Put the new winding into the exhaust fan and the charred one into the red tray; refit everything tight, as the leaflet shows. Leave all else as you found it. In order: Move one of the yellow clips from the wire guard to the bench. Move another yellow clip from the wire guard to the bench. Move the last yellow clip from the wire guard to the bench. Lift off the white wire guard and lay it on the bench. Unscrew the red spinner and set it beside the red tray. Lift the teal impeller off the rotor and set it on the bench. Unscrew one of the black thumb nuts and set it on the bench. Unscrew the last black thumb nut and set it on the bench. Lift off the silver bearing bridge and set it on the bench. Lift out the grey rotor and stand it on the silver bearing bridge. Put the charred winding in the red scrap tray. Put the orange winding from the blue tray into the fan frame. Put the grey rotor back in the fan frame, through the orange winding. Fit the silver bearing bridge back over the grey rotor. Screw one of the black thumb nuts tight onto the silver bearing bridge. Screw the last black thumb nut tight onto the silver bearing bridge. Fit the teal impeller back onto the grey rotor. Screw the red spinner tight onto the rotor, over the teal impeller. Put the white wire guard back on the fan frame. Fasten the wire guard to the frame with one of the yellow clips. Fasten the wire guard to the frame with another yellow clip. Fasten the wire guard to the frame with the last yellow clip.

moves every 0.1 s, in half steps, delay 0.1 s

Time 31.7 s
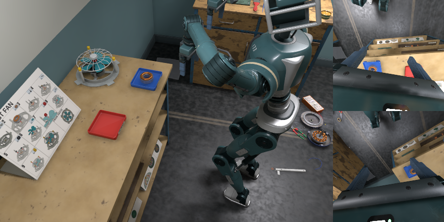C549 R555674537500600500444500417110e613635582 L521695482500600501444501417110e537639408

hold
hold
hold
hold
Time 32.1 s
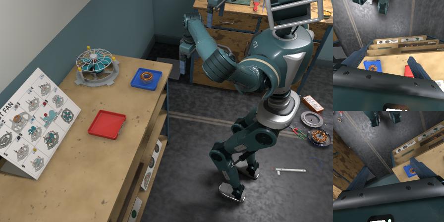C549 R555673538500600500444500417110e613631583 L521694482500600501444501417110e537635408

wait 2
B501500504
B504499511
B506498519
B509498527
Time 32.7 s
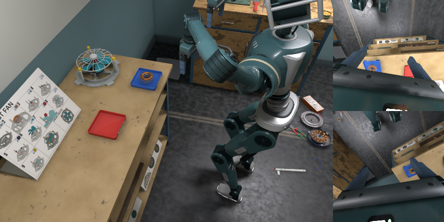C549 R554672537500600500445500417110e612631583 L521693481500600501445501417110e537635407

B511498534
B514497541
B516497547
B518496554
